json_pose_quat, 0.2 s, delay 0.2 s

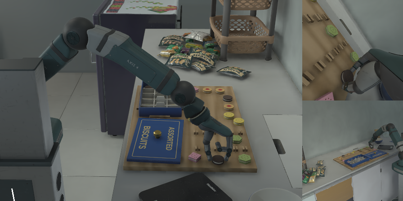R -107 -645 39, -19 0 -98, -1 -100 0, 20, tips 15 23 125, 15 71 126, 6 44 73. Base. Camera -1228 -470 783, 90 3 -44, 2 -100 -1
{"arm": {"position": [-0.107, -0.645, 0.039], "rotation": [0.000, 0.995, -0.005, -0.097], "gripper": 0.020, "thumb": [0.015, 0.023, 0.125], "index": [0.015, 0.071, 0.126], "middle": [0.006, 0.044, 0.073]}, "base": [0.000, 0.000, 0.000]}

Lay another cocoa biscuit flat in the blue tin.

{"arm": {"position": [-0.075, -0.632, 0.095], "rotation": [0.003, 0.995, 0.018, -0.098], "gripper": 0.016, "thumb": [0.015, 0.025, 0.124], "index": [0.015, 0.070, 0.125], "middle": [0.006, 0.044, 0.070]}}
